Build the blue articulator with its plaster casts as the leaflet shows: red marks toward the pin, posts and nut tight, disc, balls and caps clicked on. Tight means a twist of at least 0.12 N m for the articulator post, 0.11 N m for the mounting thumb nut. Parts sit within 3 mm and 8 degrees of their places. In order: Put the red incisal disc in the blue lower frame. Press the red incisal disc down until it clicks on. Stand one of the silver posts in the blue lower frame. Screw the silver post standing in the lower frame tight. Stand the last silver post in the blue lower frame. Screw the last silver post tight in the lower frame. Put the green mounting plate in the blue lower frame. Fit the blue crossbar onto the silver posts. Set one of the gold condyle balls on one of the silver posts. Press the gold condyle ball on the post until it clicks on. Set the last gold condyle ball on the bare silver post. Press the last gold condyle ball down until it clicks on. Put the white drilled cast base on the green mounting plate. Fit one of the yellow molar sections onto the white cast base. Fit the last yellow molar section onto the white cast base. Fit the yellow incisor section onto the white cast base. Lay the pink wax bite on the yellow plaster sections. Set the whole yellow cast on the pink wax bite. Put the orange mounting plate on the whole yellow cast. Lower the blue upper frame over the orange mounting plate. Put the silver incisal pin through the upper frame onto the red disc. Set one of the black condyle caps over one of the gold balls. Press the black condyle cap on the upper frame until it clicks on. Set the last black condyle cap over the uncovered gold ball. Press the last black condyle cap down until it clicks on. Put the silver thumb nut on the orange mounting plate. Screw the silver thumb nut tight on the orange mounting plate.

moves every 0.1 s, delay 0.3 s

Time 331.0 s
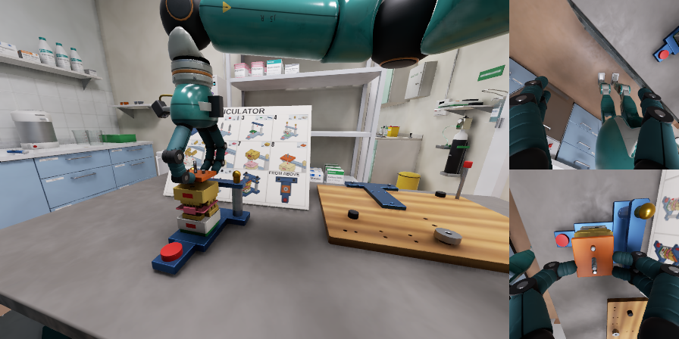C514 R477520322500600501527499596045t500469631i512531632m488531632e551466316 L419491269500600500591500541126t500575645i512426647m488426647e379446207 E476514

R499504500
R500503500
R500503500
R500503500
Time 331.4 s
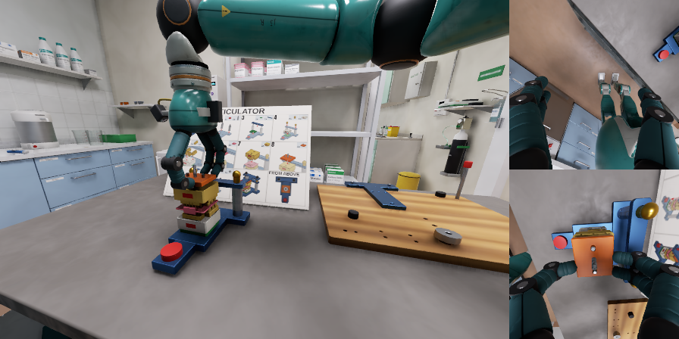C514 R477522322500600504528496596045t500469631i512531632m488531632e551467316 L419491269500600500591500541126t500575645i512426647m488426647e379446207 E476514

R500503500
hold
hold
hold
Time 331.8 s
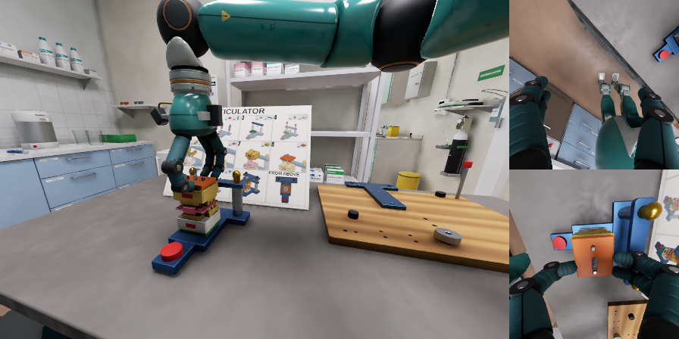C514 R476523322500600504528496596045t500469631i512531632m488531632e551468316 L419491269500600500591500541126t500575645i512426647m488426647e379446207 E476514

R500501500500501500500t500504498i500497499m500496499
R500500500t500501500i500499500m500499500
R500497500t500499501i500501502m500501502
R500495500t500497500i500502504m500502504
R500495500t500496501i500503505m500503505
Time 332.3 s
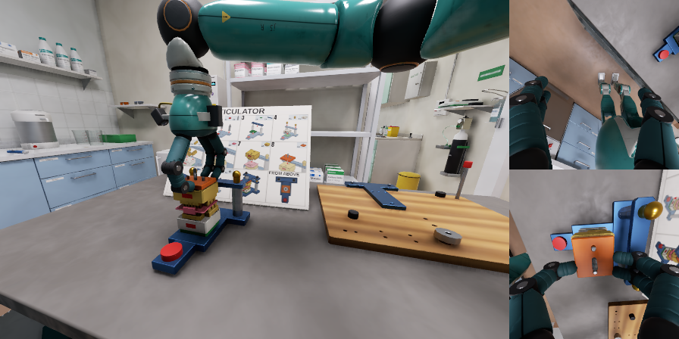C514 R477524322500600504528497596046t500469630i512532632m488532632e551468316 L419491269500600500591500541126t500575645i512426647m488426647e379446207 E476514

R500494500t500496503i500503505m500503505
R500493500t500496505i500501501m500501501
R502490501t500498503i500500499m500500499
R510485504500503500500
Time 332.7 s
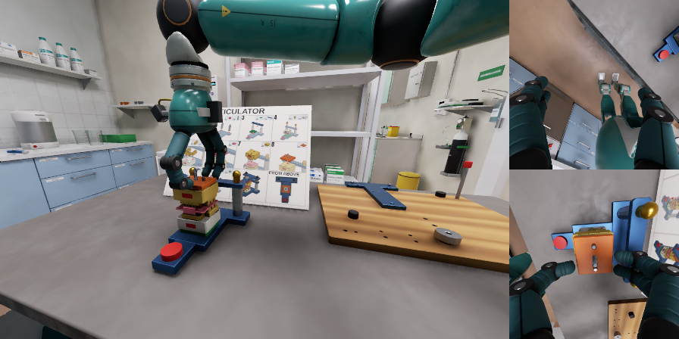C514 R477522322500600504528496596053t500465631i512535637m488535637e551467316 L419491269500600500591500541126t500575645i512426647m488426647e379446207 E476514

R521481508500508500500i500501499
R534488513499513500500
R542498517499517500500m500501500
R546504519499518500500e543497497
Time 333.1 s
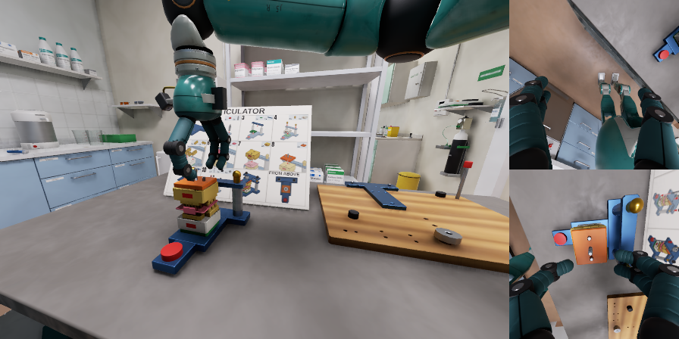C514 R480516323500600504532496595056t500463635i512536637m488536637e553464316 L419491269500600500591500541126t500575645i512426647m488426647e379446207 E476514

R547504519499518500500
R547503518499519500500
R547503518499519500500
R547503519499518500500
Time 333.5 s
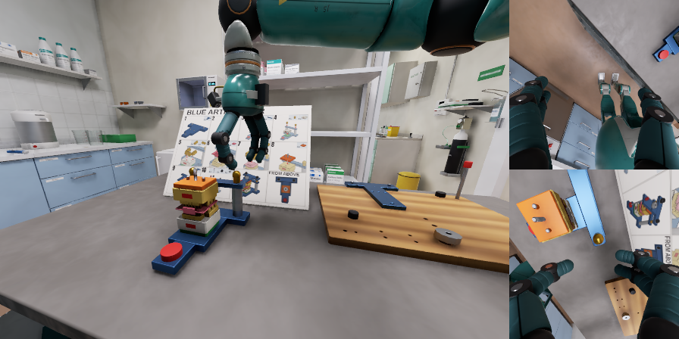C514 R498515331500600503555497584056t500463635i512536636m488536637e569462316 L419491269500600500591500541126t500575645i512426647m488426647e379446207 E476514

R547503519499518500500
R547503518499519500500
R547503518499519500500
R547503519499518500500
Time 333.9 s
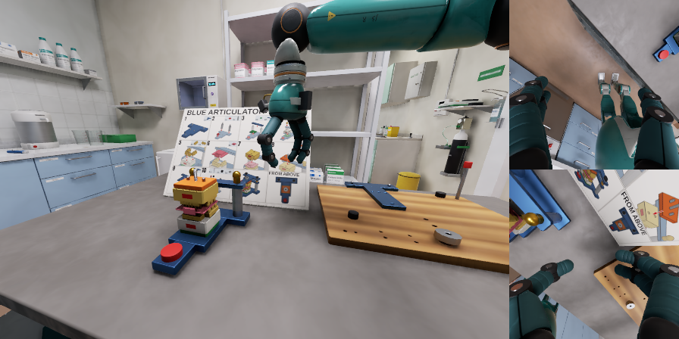C514 R520517339500600501576499565056t500463635i512536636m488536637e587462312 L419491269500600500591500541126t500575645i512426647m488426647e379446207 E476514

R546503519500518500500
R546503519501519500500
R547503519500519499500
R547503519500518499500
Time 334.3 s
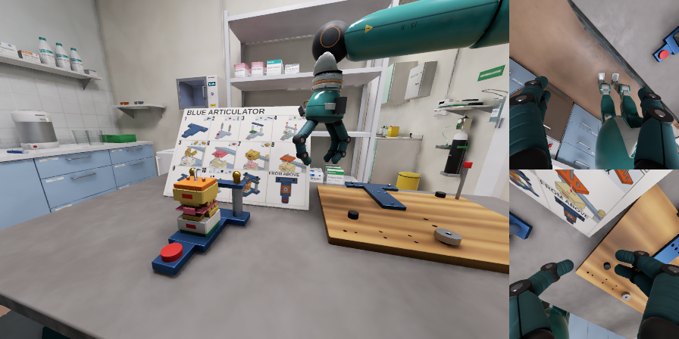C514 R541518347500600500592500540056t500463635i512536636m488536637e601461306 L419491269500600500591500541126t500575645i512426647m488426647e379446207 E476514

R547503519500518500500e514493488
R547503518501519500500e512494490
R545503518501519499500
R538505515500518499500
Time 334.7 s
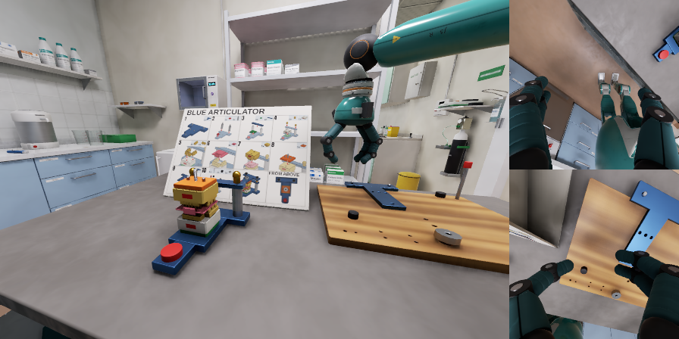C514 R562519356500600500599500513056t500463635i512536636m488536637e610460300 L419491269500600500591500541126t500575645i512426647m488426647e379446207 E476514

R530508512500517500500
R527519511500512500500
R526528510501507499500
R518530507501503499500
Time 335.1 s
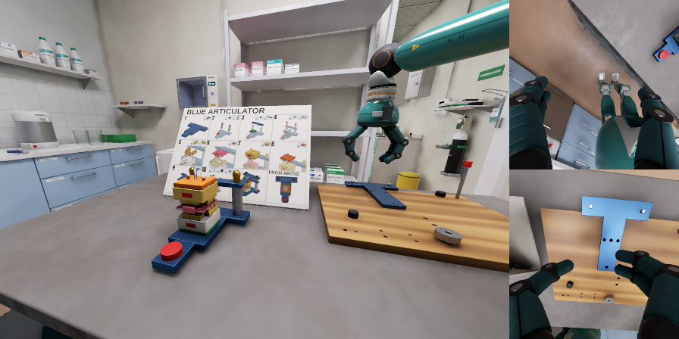C514 R580521363500600500599500484056t500463635i512536636m488536637e614458296 L419491269500600500591500541126t500575645i512426647m488426647e379446207 E476514

R509527504
R503520501500500500500
R501513500
R500506500
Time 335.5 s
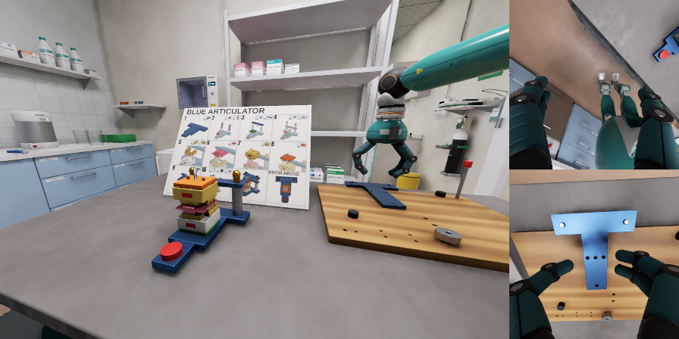C514 R589532366501600500597499475056t500463635i512536636m488536637e614462297 L419491269500600500591500541126t500575645i512426647m488426647e379446207 E476514

R499503500
hold
R500501500
hold
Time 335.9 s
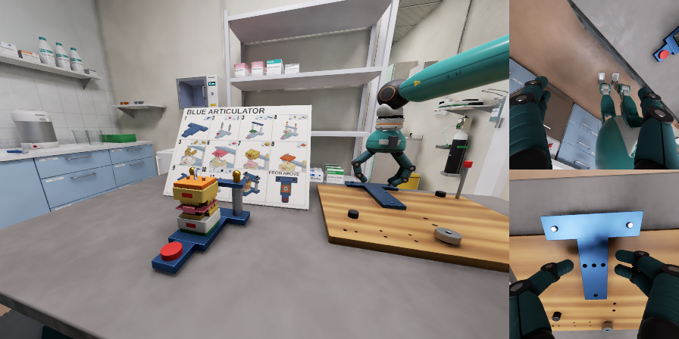C514 R590537367501600500597499474056t500463635i512536636m488536637e614465297 L419491269500600500591500541126t500575645i512426647m488426647e379446207 E476514

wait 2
R500508499t500501500i500499500m500499500
R500517498t500504499i500496499m500497499
R500517498t500502499i500499500m500499500
R500512500t500504499i500497499m500497499
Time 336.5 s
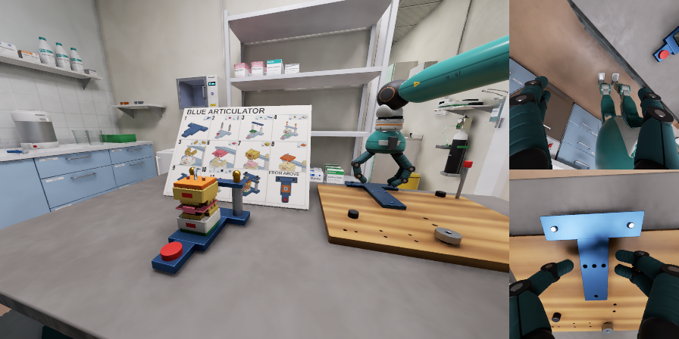C514 R590538367501600500597499475056t500463635i512536636m488536637e614465297 L419491269500600500591500541126t500575645i512426647m488426647e379446207 E476514

R500507500t500506498i500495499m500495499
R500504500t500508498i500494499m500493499
Rt500506498i500495499m500495499
Rt500502499i500498499m500498499
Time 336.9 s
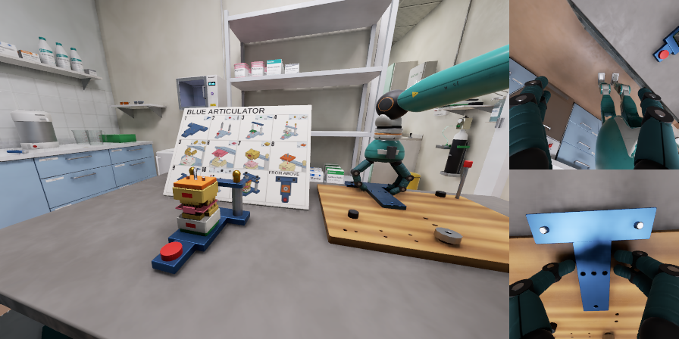C514 R590544366501600500597499475051t500466634i512534636m488535636e614467298 L419491269500600500591500541126t500575645i512426647m488426647e379446207 E476514

Rt500500499i500500499m500500499
Rt500500499
Rt500499499i500501500m500501500
R499503500t500502499i500498500m500498500
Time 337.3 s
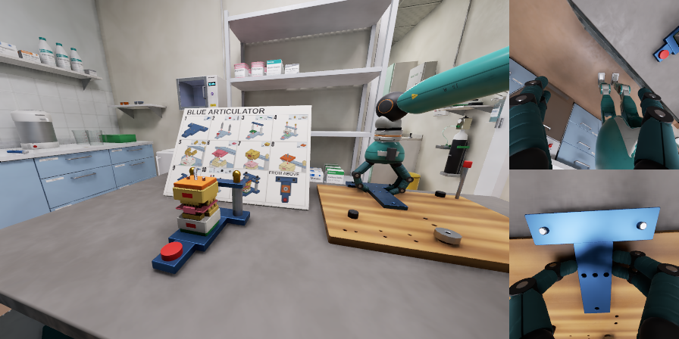C514 R590545366501600500597499474045t500469633i512531634m488531634e614468298 L419491269500600500591500541126t500575645i512426647m488426647e379446207 E476514

Rt500506498i500495499m500495499
R499504500t500508497i500494498m500494498
Ri500493497m500493497
Rt500509494i500491495m500491495
Rt500509495
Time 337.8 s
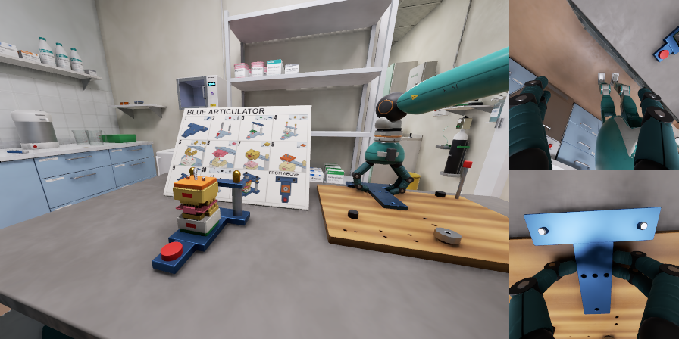C514 R590545366501600500597499474044t500470632i512531633m488531633e614468298 L419491269500600500591500541126t500575645i512426647m488426647e379446207 E476514

Rm500492497
Ri500492498
hold
hold
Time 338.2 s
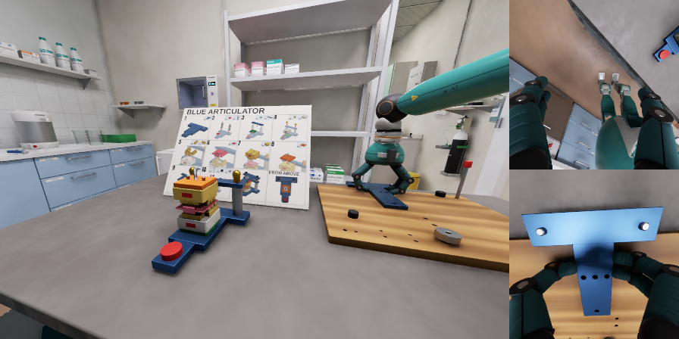C514 R590546366501600500597499474043t500470629i512530630m488530630e614468298 L419491269500600500591500541126t500575645i512426647m488426647e379446207 E476514

R498498500
R498493500
R500483501
R501473501
R501460500
R500450500
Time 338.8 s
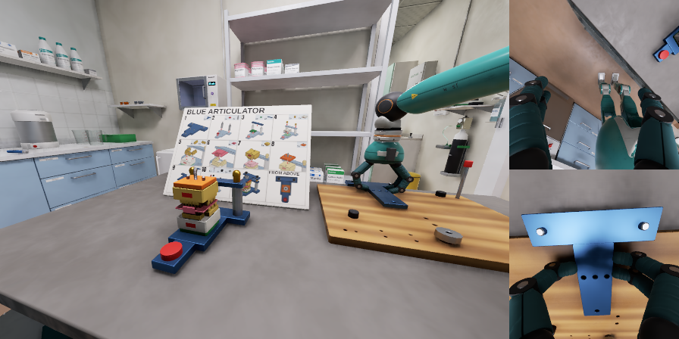C515 R590546367501600500597499475043t500470629i512530631m488530631e614470299 L419493270500600500591500541126t500575645i512426647m488426647e379448209 E476514

R499446500
R499447499
R498447499
R494448498e494483501
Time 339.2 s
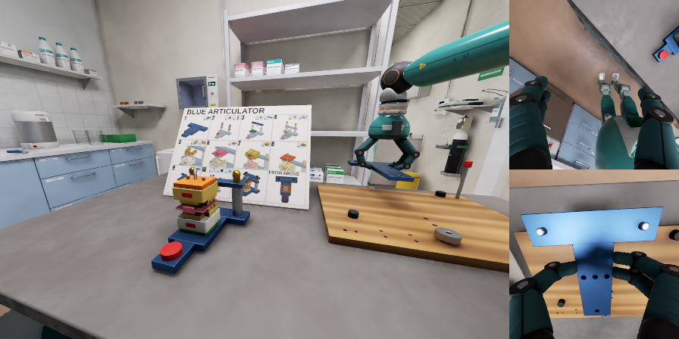C514 R590525366501600500597499474043t500470629i512530631m488530631e615462296 L419491269499600500591500541126t500575645i512426647m488426647e379446207 E476514

R484453494
R473459489
R462473484
R456484482
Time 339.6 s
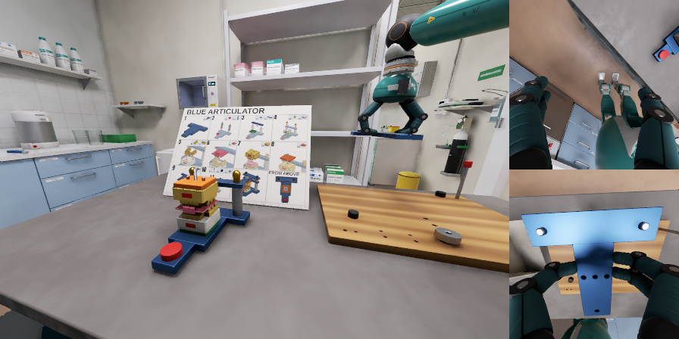C514 R588502365500600501597500474043t500470629i512530631m488530631e614455295 L419491269499600500591500541126t500575645i512426647m488426647e379446207 E476514

R453494480
R451499479499501501500
R451502479
R451503480
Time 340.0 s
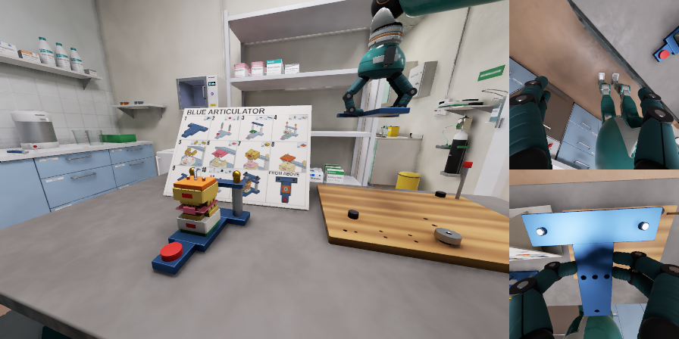C514 R571492358501600501597499474043t500470629i512530631m488530631e611451297 L419491269500600500591500541126t500575645i512426647m488426647e379446207 E476514

R452503480e482499512
R452502480e478497513
R451502480
R451502480
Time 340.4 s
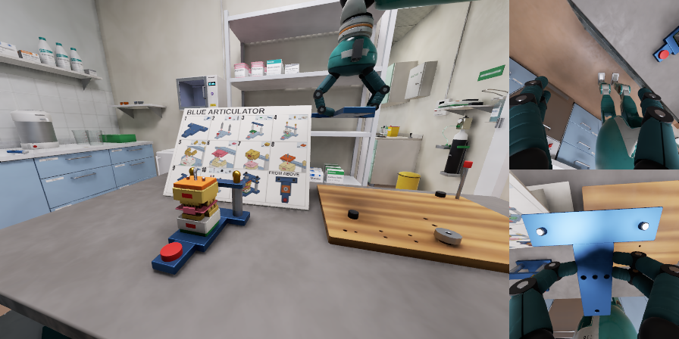C514 R549493349500600500596500473043t500470629i512530631m488530631e605452301 L419491269499600500591500541126t500575645i512426647m488426647e379446207 E476514

R452502480500500499500
R452502480
R452502480
R452503479499500500500
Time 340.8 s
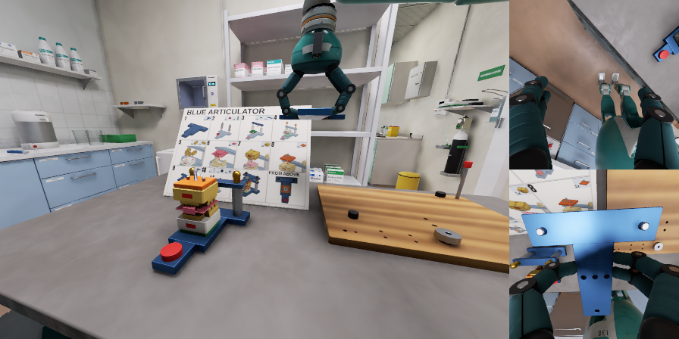C514 R527494340501600500596500473043t500470629i512530631m488530631e594452307 L419491269499600500591500541126t500575645i512426647m488426647e379446207 E476514

R452504480
R453507481
R458518483500501500500
R466529486
